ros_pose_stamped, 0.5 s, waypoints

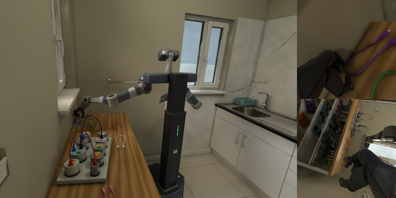R 347 -160 981, 60 58 -54, -70 72 0, 19, tips 15 23 124, 15 70 125, 7 43 74, -10 40 66, -21 39 60. L 456 713 861, 0 0 -100, -70 -72 0, 11, tips 18 -29 107, 17 -66 108, 6 -43 74, -10 -40 66, -21 -39 60. Base. Camera -1179 935 1504, 82 -50 -26, -51 -86 6
right_pose: {position: {x: 0.3467, y: -0.1602, z: 0.9813}, orientation: {x: -0.330, y: 0.815, z: 0.178, w: 0.443}}
right_gripper: {position: 0.0186}
right_thumb: {thumb_x: 0.0151, thumb_y: 0.0231, thumb_z: 0.1241}
right_index: {index_x: 0.0151, index_y: 0.0705, index_z: 0.1254}
right_middle: {middle_x: 0.0067, middle_y: 0.0430, middle_z: 0.0741}
right_ring: {ring_x: -0.0099, ring_y: 0.0401, ring_z: 0.0662}
right_little: {little_x: -0.0211, little_y: 0.0393, little_z: 0.0596}
left_pose: {position: {x: 0.4557, y: 0.7135, z: 0.8609}, orientation: {x: -0.926, y: 0.377, z: -0.001, w: 0.001}}
left_gripper: {position: 0.0108}
left_thumb: {thumb_x: 0.0177, thumb_y: -0.0286, thumb_z: 0.1065}
left_index: {index_x: 0.0174, index_y: -0.0655, index_z: 0.1076}
left_middle: {middle_x: 0.0062, middle_y: -0.0432, middle_z: 0.0737}
left_ring: {ring_x: -0.0101, ring_y: -0.0402, ring_z: 0.0659}
left_little: {little_x: -0.0215, little_y: -0.0392, little_z: 0.0597}
base: {forward: 0.0000, left: 0.0000, turn_left: 0.000}

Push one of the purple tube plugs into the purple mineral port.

right_pose: {position: {x: 0.3468, y: -0.1604, z: 0.9813}, orientation: {x: -0.330, y: 0.814, z: 0.178, w: 0.443}}
right_gripper: {position: 0.0187}
right_thumb: {thumb_x: 0.0149, thumb_y: 0.0233, thumb_z: 0.1241}
right_index: {index_x: 0.0151, index_y: 0.0701, index_z: 0.1254}
right_middle: {middle_x: 0.0065, middle_y: 0.0434, middle_z: 0.0736}
right_ring: {ring_x: -0.0099, ring_y: 0.0400, ring_z: 0.0660}
right_little: {little_x: -0.0216, little_y: 0.0394, little_z: 0.0591}
left_pose: {position: {x: 0.4701, y: 0.7016, z: 0.8315}, orientation: {x: -0.927, y: 0.375, z: -0.001, w: 0.000}}
left_gripper: {position: 0.0109}
left_thumb: {thumb_x: 0.0177, thumb_y: -0.0284, thumb_z: 0.1066}
left_index: {index_x: 0.0173, index_y: -0.0656, index_z: 0.1076}
left_middle: {middle_x: 0.0062, middle_y: -0.0432, middle_z: 0.0738}
left_ring: {ring_x: -0.0102, ring_y: -0.0403, ring_z: 0.0658}
left_little: {little_x: -0.0213, little_y: -0.0397, little_z: 0.0596}
